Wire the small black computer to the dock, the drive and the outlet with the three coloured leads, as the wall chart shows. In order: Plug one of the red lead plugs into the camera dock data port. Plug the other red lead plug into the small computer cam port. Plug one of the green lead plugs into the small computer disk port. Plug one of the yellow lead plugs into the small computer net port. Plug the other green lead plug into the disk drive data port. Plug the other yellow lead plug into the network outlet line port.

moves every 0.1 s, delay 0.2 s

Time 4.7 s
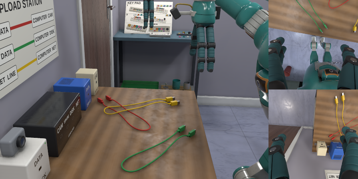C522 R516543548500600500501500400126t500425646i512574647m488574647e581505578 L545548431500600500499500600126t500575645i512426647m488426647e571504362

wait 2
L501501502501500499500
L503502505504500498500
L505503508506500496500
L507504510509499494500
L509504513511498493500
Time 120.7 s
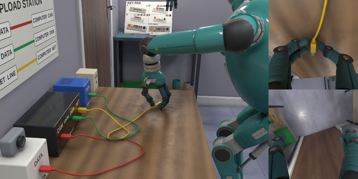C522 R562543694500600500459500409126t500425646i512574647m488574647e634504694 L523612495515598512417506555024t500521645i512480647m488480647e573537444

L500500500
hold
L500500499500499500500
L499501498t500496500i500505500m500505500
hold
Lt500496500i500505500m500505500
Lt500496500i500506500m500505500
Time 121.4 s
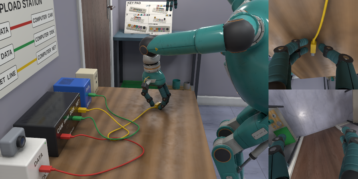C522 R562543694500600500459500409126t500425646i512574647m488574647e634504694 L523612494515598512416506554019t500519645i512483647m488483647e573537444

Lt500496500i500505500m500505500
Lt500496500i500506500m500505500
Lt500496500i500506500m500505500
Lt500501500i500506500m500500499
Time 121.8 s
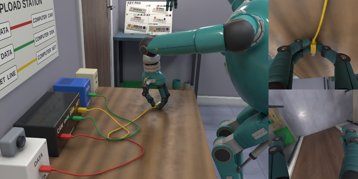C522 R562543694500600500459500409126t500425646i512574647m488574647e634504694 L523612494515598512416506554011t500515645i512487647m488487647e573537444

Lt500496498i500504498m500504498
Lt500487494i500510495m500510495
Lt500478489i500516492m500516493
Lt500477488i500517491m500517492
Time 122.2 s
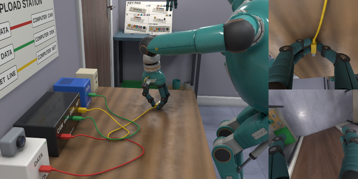C522 R562543694500600500459500409126t500425646i512574647m488574647e634504694 L523612494515598512416506554008t500515645i512489647m488489646e573537444

L500498500t500480490i500516493m500516493
L500495500t500485494i500512495m500512496e501497500
L500490500m500512495e503495499
L500484500e503496499
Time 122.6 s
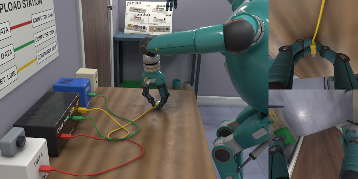C522 R562543694500600500459500409126t500425646i512574647m488574647e634504694 L523611494515598512416506554006t500513644i512490646m488489646e573536444

L500485501t500485493e503495499
L500492500
hold
hold
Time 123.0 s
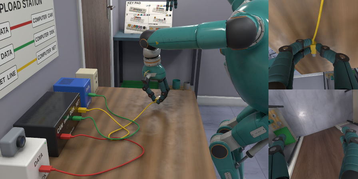C522 R562543694500600500459500409126t500425646i512574647m488574647e634504694 L523606494515598512416506554006t500513645i512490646m488489646e574534444

hold
B500498500
B502492500
L500500501 B504484501
B505478502
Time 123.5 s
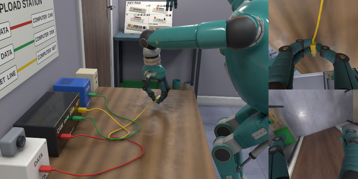C522 R562543694500600500459500409126t500425646i512574647m488574647e634504695 L523606495515598512416506554006t500513645i512490646m488489646e574535445

B505477502
B504481501
B502490500
hold
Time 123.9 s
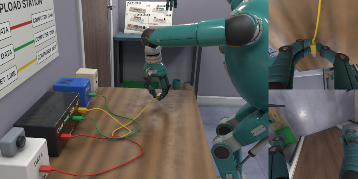C522 R563543704500600500460500408126t500425646i512574647m488574647e635504704 L526606504515598512416506554006t500513645i512490646m488489646e576534454

hold
hold
hold
hold
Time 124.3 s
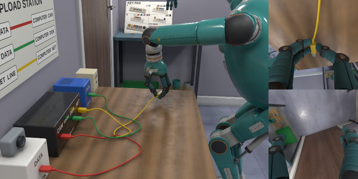C522 R563543704500600500460500408126t500425646i512574647m488574647e635504705 L526606505515598512416506554006t500513645i512490646m488489646e576534454

hold
hold
L496491503500495500500
L491483506500488501500e497494502
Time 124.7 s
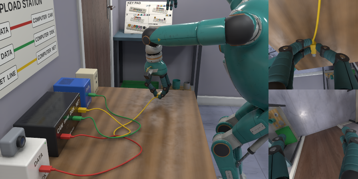C522 R563543704500600500460500408126t500425646i512574647m488574647e635504705 L526606505515598512416506554006t500513645i512490646m488489646e576534454

L489482508500478503500
L489484508501471505500
L489486509502467510500
L490489509500466514500
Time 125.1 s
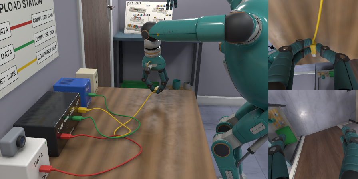C522 R563543705500600500460500408126t500425646i512574647m488574647e635504705 L522599508509598515405503532006t500513645i512490646m488489646e577533454

L490491510498467516500e511504496
L489493511496467517500e502502499
L489494512494467518500
L488494513491468518500
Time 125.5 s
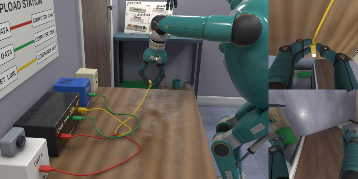C522 R563543704500600500460500408126t500425646i512574647m488574647e635504705 L517595512480597512403482482006t500513645i512490646m488489646e581535453

L487495514488468517500t500484492i500513494m500513494
L486497514486469516500t500481491i500515494m500515494
L485498515484470515500t500479489i500517492m500517492
L484499516482470513500e430476570
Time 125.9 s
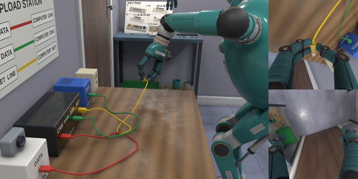C522 R563543704500600500460500408126t500425646i512574647m488574647e635504705 L511592517457588481429454446006t500513645i512490646m488489646e563526463

L482500516479471511500t500479489
L481501515476473510500e447494586
L481504515474475507500e458507587
L480505516473479505500t500481490i500516493m500516493e470513585
